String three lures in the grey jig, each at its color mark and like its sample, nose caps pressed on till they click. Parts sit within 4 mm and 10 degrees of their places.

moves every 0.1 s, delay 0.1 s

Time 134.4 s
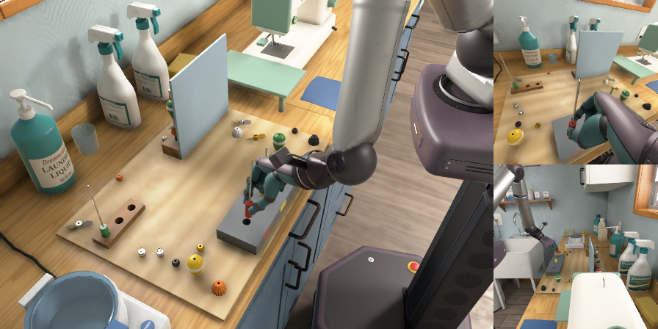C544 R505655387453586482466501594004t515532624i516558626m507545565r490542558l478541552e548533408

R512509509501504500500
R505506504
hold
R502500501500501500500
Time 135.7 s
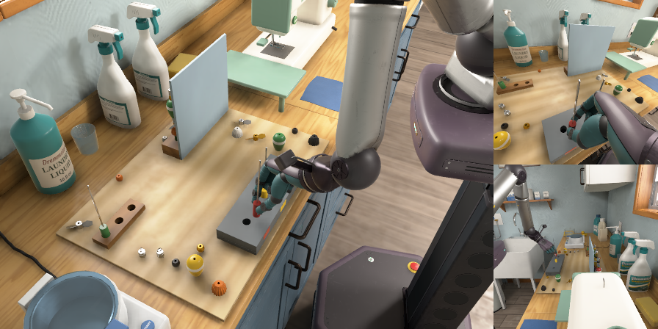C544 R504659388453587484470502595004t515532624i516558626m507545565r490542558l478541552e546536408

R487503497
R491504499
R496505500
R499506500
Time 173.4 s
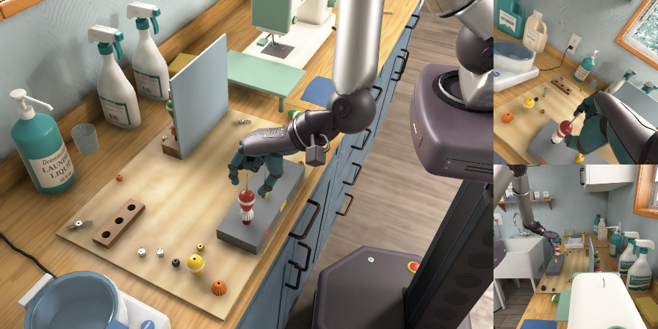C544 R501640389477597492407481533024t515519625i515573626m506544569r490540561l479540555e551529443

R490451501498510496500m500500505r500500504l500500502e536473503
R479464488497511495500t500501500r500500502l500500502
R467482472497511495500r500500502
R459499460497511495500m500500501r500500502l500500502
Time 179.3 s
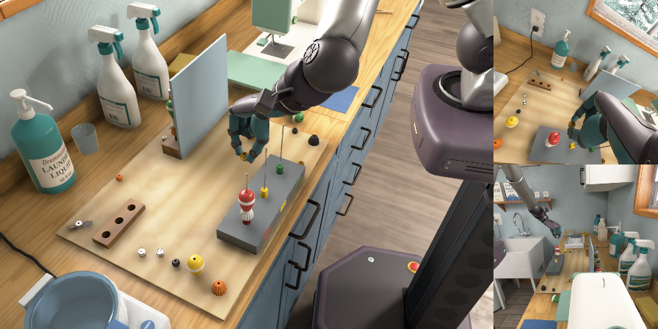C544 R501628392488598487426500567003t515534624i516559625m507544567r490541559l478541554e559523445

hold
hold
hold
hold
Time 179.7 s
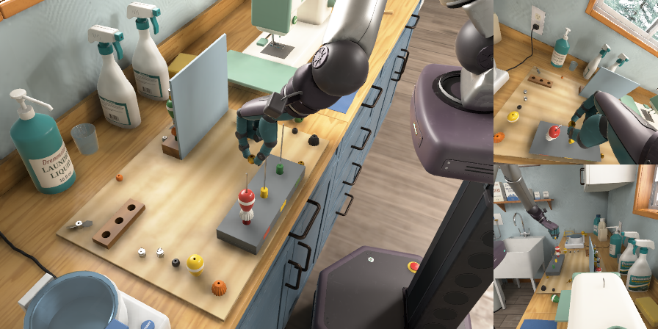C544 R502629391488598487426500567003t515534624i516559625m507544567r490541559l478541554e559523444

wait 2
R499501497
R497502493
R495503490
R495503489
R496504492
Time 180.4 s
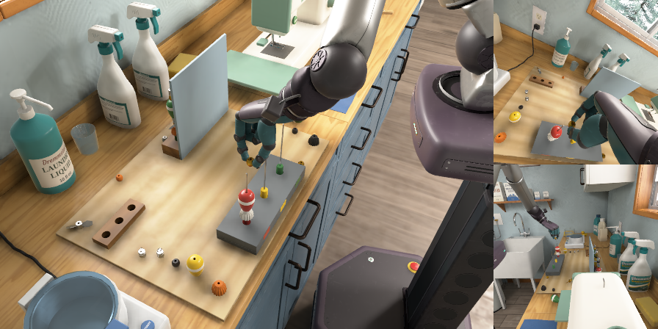C544 R501630389489599487426500567003t515534624i516559625m507544567r490541559l478541554e556525443

R499505495
R500507498
R501507500
R501510501
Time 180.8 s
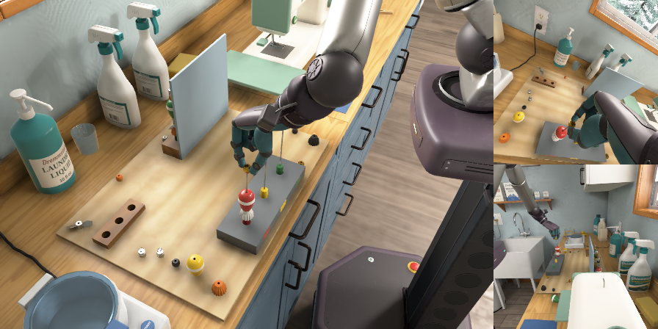C544 R500632387488599487426500567003t515534624i516559625m507544567r490541559l478541554e554527441

R501514501
R502523501
R502530500
R502531501
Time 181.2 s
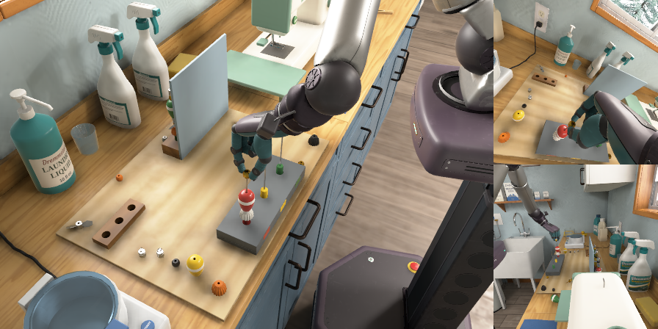C544 R500636387488598487426500567003t515534624i516559625m507544567r490541559l478541554e550530440

R501525500e481517497
R501516501
hold
hold
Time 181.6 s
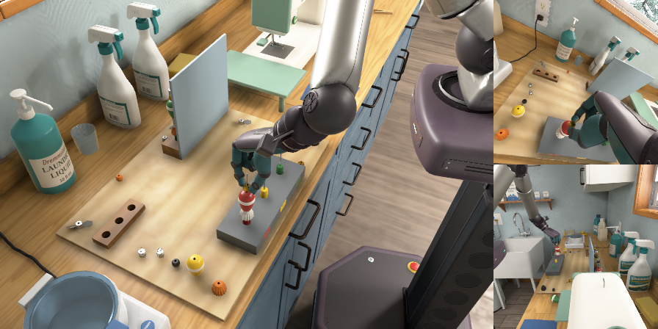C544 R500644387488598487426500567003t515534624i516559625m507544567r490541559l478541554e546534439

hold
hold
Rt501504499i500495499r500501499
R501497501t500501500i500498500r500501500
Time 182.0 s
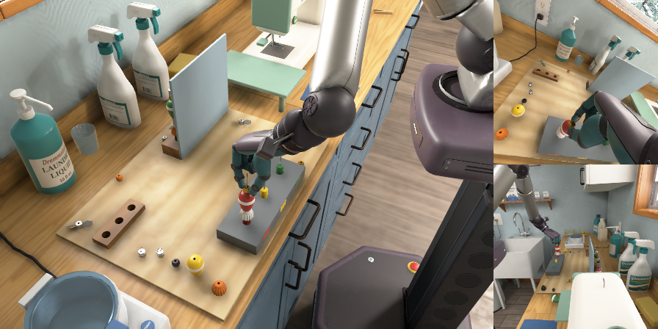C544 R500645387488598487426500567003t515533624i516560626m507544567r490541559l478541554e545534439

R502492501t500499500i500501500r500499500
R501484500t500497500i500503500r500499500
R499472498499501501500t500496500i500505500
R494464494498501502500i500504500
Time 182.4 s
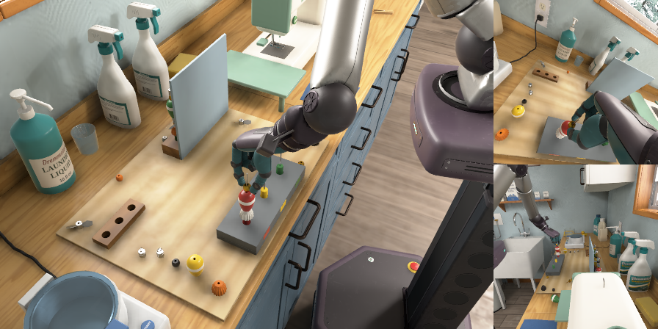C544 R500640387488598487426500568009t515530624i516564626m507544567r490540559l478540554e547532440

R482467490497502503500m500500502r500500502l500500502
R468478488496503504500t500499500i499501500l500499504
R452494486495504505500m500500502
R441507487494504506500m500500502r500500502l501499503
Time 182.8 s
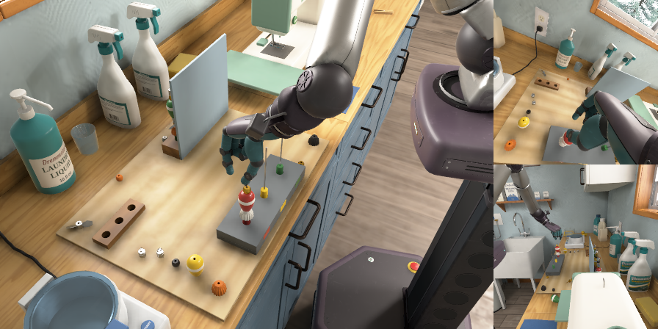C544 R492633383484597484428500569011t515529624i515565626m507544569r490540561l478540557e549531440

R435517491494504506500r500500502
R432523496494504506500m499500502r500500502
R432527503494504507500m499500502r500500502l500500501e468542497
R432530508494504507500m500500502r500500502
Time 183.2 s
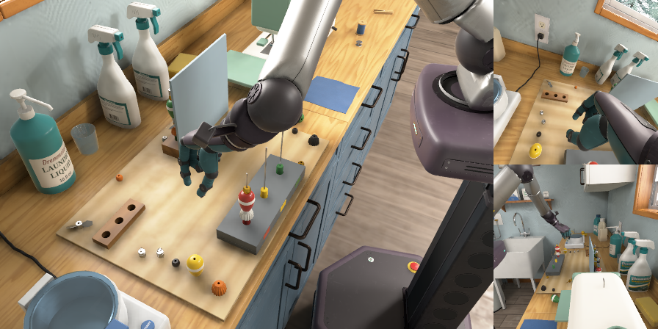C544 R471639380478595479431501572011t515528624i515565626m506543571r490540564l479539559e539541437

R433532513494504507500m500500502r500500502
R434532517495504507500m500500502
R435532520495504507500m500500502
R436533522495504507500
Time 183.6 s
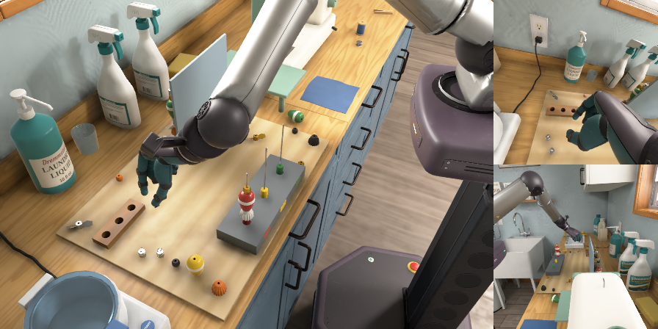C544 R450649384472592474434501575011t515528624i515565626m506543573r490540566l478539560e531554437

R437533522495504507500
R438533522495504507500
R442533519495503507500
R448532517496503506500
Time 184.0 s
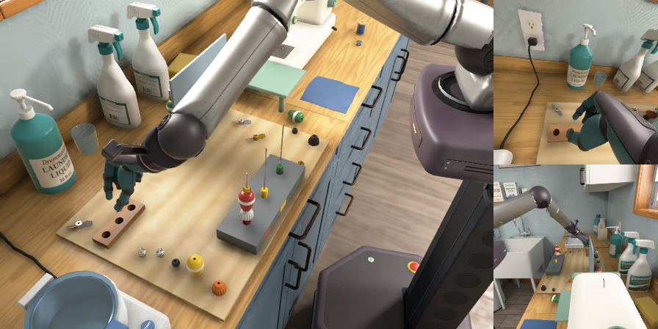C544 R431659390465589471437501578011t515528624i515565626m507543574r490540566l478539560e525568436

R460528511497502505500
R472523505
R484515502
hold
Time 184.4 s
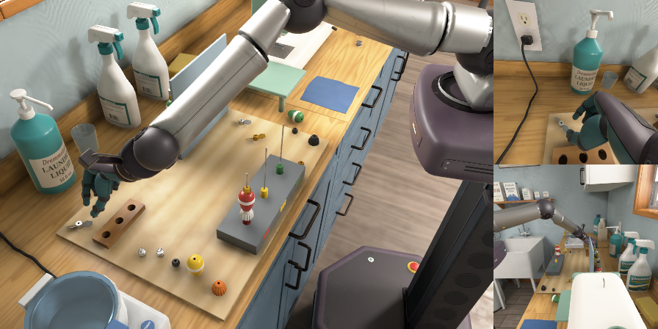C544 R420667392461587469438500579011t515528624i515565626m507543574r490540566l478539560e522580432

hold
R501500501
hold
hold
hold
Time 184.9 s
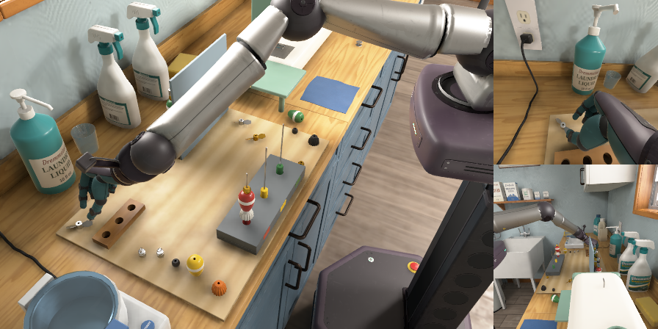C544 R419667392461587469439500579011t515528624i515565626m507543574r490540566l478539560e522581432

R498502499t500501500i500499500
R495505497
R491511494
R489515493
R490516493
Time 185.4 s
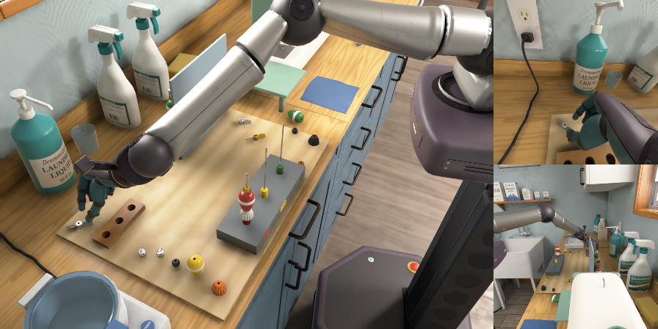C544 R416670391461587469439500579009t515529624i515565626m507543574r490540566l478539560e522585429

R492514494
R495509497
hold
hold
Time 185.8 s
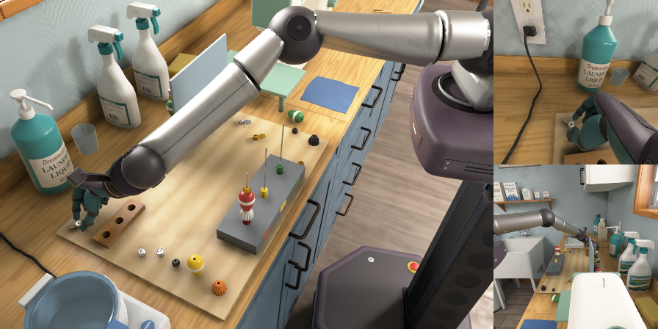C544 R414674389461587469439500579009t515529624i515565626m507543574r490540566l478539560e521591426

hold
hold
Rt500504500i501493500
hold
R502499501t500505500i501493499
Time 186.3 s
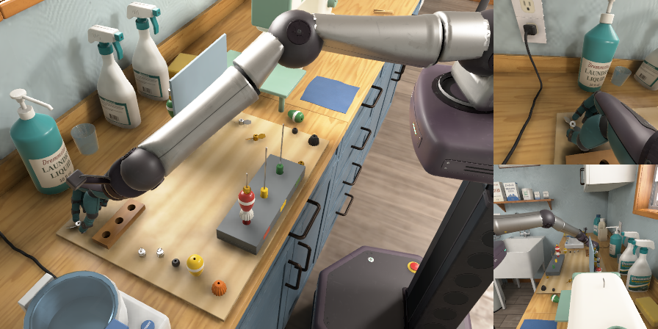C544 R414674389461587469439500579006t515531624i515561626m507543574r490540566l478539560e521591426

Rt500504500i501493499
Rt500502499i500496499
Rt501505498i501493498m500500498r500500498l501500498
R502498501m500500497r500500497
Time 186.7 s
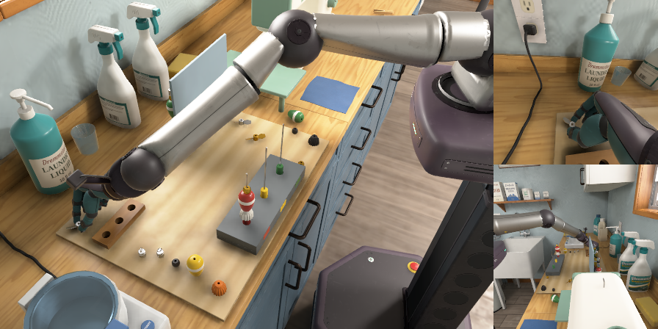C544 R414674389461587469439500579002t515533625i516557626m506543574r490540566l478539560e521591426

R504492501t501507498i501493498m500500497r500500497l501500497
R508484501500499500500m500500497r500500497
R522475503500494500500m500500497r500500497l500500498
R537470505500490500500
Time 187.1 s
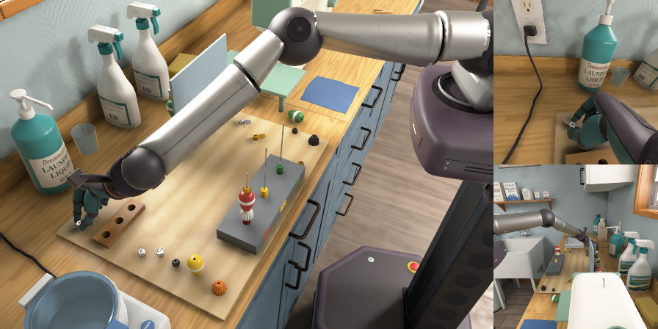C544 R416671389461587469438500578002t515533624i516557626m507544569r490540561l479539556e521587428

R554468506500485500500m500500497r500501498l500501498e514439546
R565469508500482500500e520438551
R571469507500480500500
R573468507500479499500
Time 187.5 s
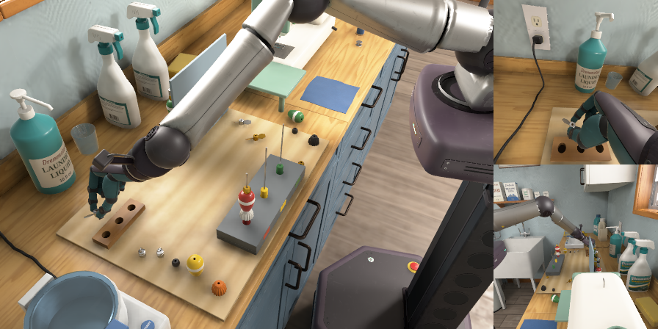C544 R430663391465586464427499569002t515533624i516557626m507544567r490541560l479540554e526568442

R572466506500479499500
R571464506500479499500
R570462505499478499500
R570461505499478499500e545452534
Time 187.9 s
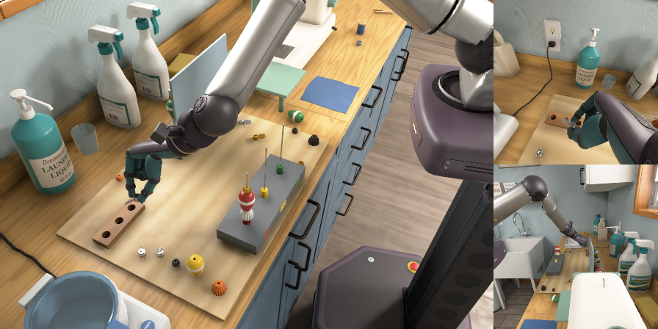C544 R451653392473587458415499552002t515533624i516557626m507544567r490541559l479540554e537551454

R570460505499478499500e548454530
R569461505500479500500e551455527
R569461505500479500500e555455522
R568463505500479500500e558457517
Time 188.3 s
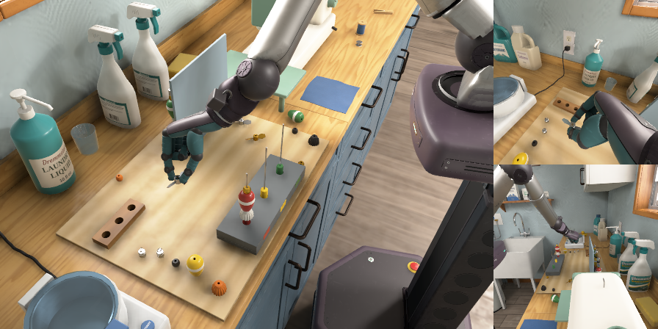C544 R474639394485587452404499530002t515533624i516557626m507544567r490541559l479540554e552537463

R566466504500479499500e558460512
R560470501500481499500
R547479497500485499500
R532488493500489500500
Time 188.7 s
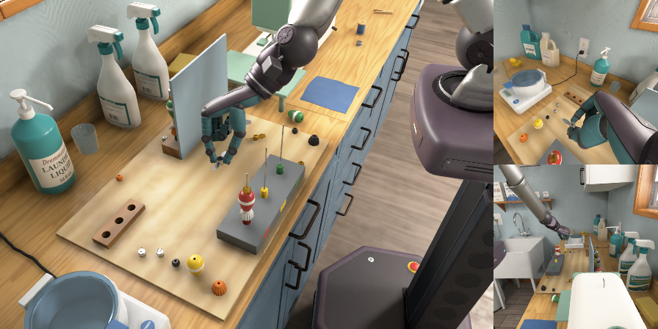C544 R491631395494587451401500512002t515533624i516557626m507544567r490541559l479540554e568526466

R518495493
hold
R504499498
hold
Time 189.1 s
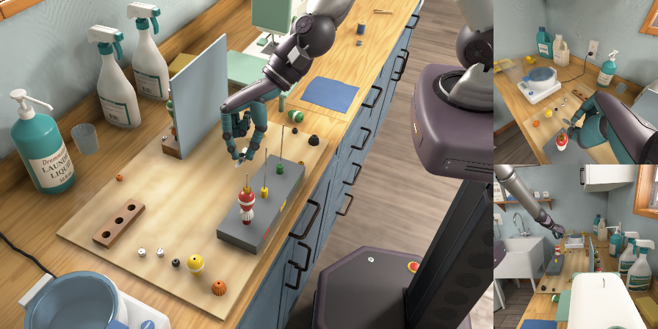C544 R497629393497587450400500505002t515533624i516557626m507544567r490541559l479540554e570525466

hold
hold
hold
R504501496500504500500
R506502491500509500500
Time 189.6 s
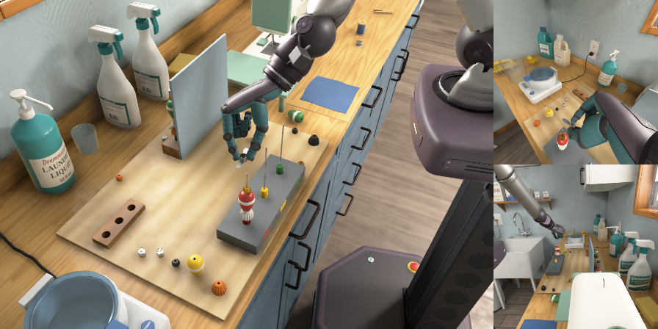C544 R498629392496587450400500507002t515533624i516557626m507544567r490541559l479540554e570525467

R508503486500512500500
R508503485500513500500
R506504489500510500500
R505505493
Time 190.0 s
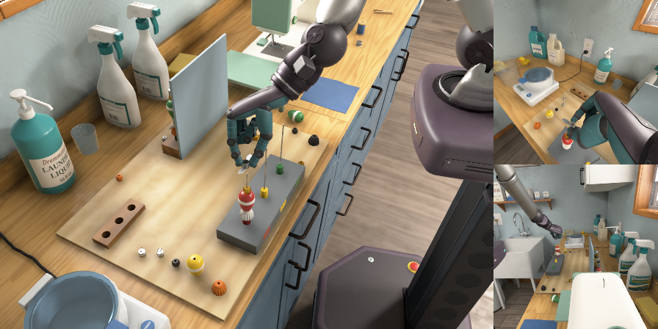C544 R499630388491587451402500518002t515533624i516557626m507544567r490541559l479540554e567526464

R502507498
R502508500
R501509501
R502511500
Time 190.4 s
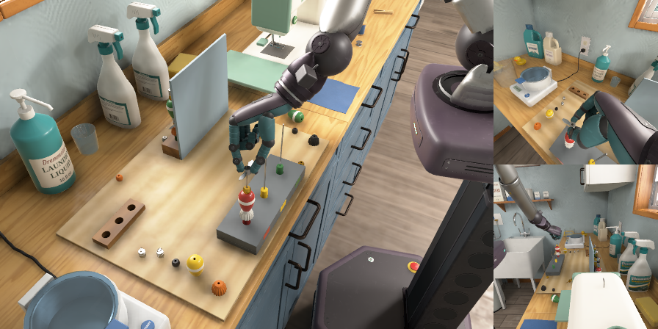C544 R499633388490587451402500520002t515533624i516557626m507544567r490541559l479540554e564528465

R502516500
R502522500
R501521500
R501518500
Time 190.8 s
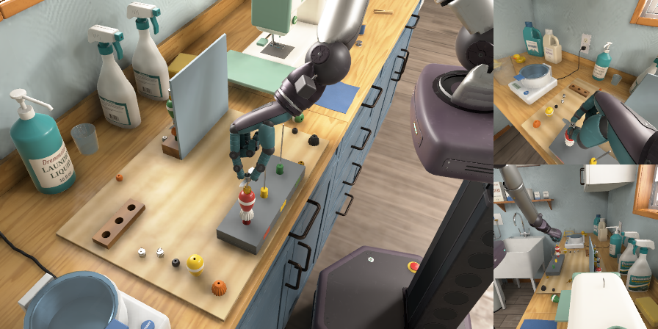C544 R500638388490587451402500520002t515533624i516557626m507544567r490541559l479540554e559534468

R501511500
hold
hold
R501500501
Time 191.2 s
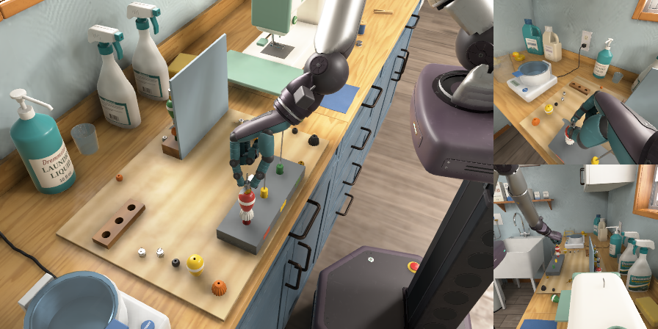C544 R499641388490587451402500520002t515533624i516557626m507544567r490541559l479540554e556537469

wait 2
Rt501503499i501497499
R501497501t499500500i500499500
R502493502t500498500i500502500
R501487500500499500500t500496500i499504500e510489497
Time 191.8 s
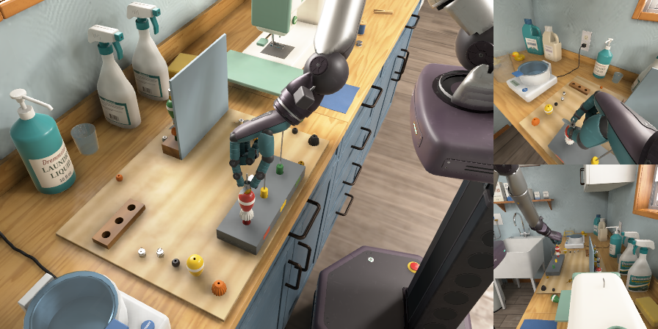C544 R499641388490587451402500520003t514532624i516557626m507544567r490541559l479540554e557536469

R500481490501496500500t501495500i499508499m500500502r500500502l500500501
R496477477502493500500r500499503l500499502
R488482462504489500500t500501500i499504500m500500502l501498503
R479493453505485500500t500502500i500501500m500500502r500499503l501499503
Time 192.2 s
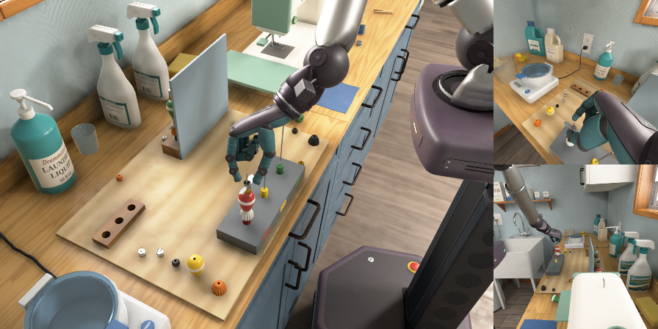C544 R499636385492587452401500516011t515527624i515564625m507544568r490540562l478539556e559531463

R468509454506483499500m500500502l500500502e468507457
R458524462506482500500i500499500m500500502r500500502e459521462
R452536476506482500500m500500502l500500502
R449543488506482501500m499500502r500501501
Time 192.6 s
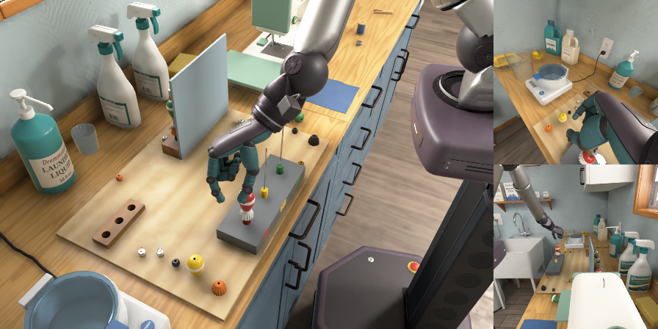C544 R489639371501590457400500499009t515529624i515565625m507543571r490539564l479539558e548534450

R449547499506483501500m499500502r500501501
R450548506505483502500m500500502
R454547509505485502500m500500502
R461545509504487502500
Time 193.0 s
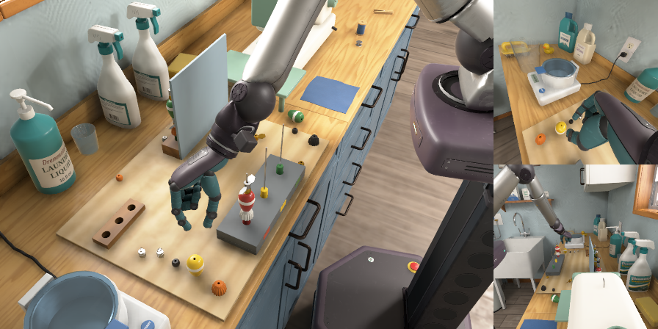C544 R472655370508593463402500478009t515529624i515564626m506543573r490540566l479539560e538544440

R472538505504491501500
R484530502502494501500
R493518500
hold
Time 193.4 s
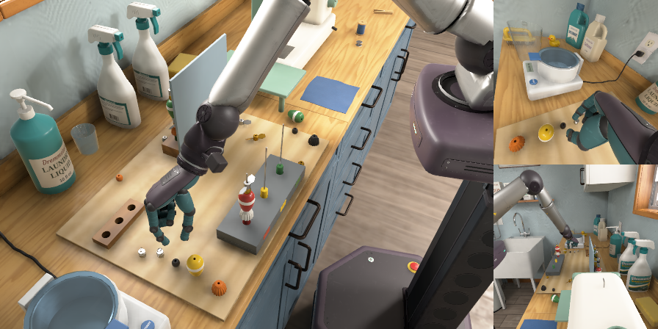C544 R465665371511594467405500470009t515529624i515564626m506543574r490540566l479539560e532552436

hold
hold
hold
hold
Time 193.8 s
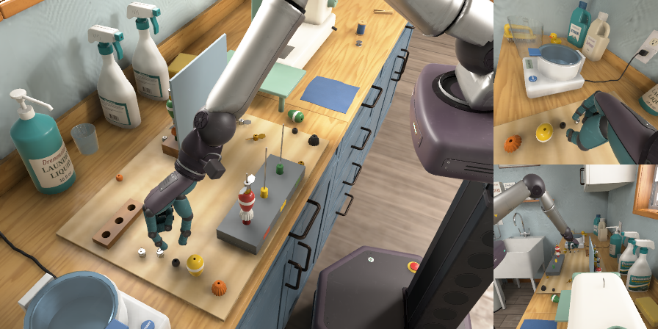C544 R465666371510594467405500470009t515529624i515564626m506543574r490540566l479539560e531553436

hold
R501503498t500498500i500501500
R502507494
R502513490i500501500
R503518488
R504519489
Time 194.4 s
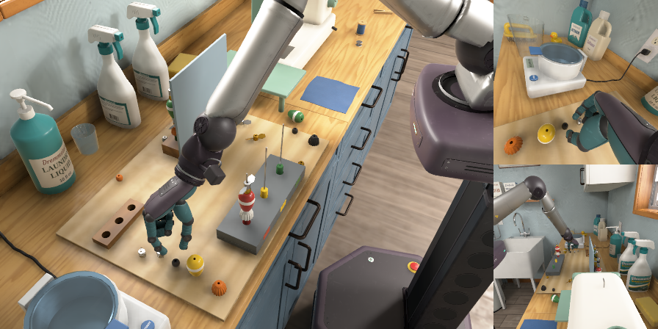C544 R465670369510594467405500470012t515528624i515565626m506543574r490540566l479539560e530557436

R503516492
R502511496
hold
hold
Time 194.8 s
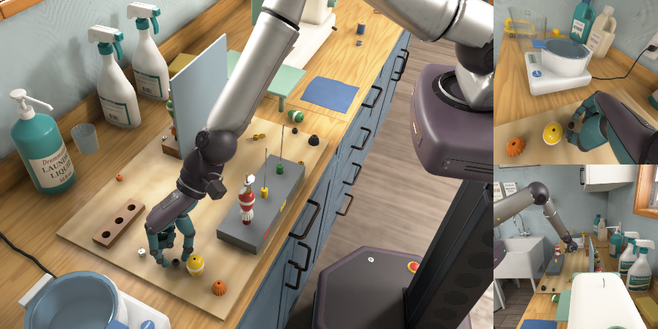C544 R465674367510594467405500470012t515527624i515565626m506543574r490540566l479539560e528561437

hold
hold
Rt500505500i500495500
hold
Rt500505500i500494500
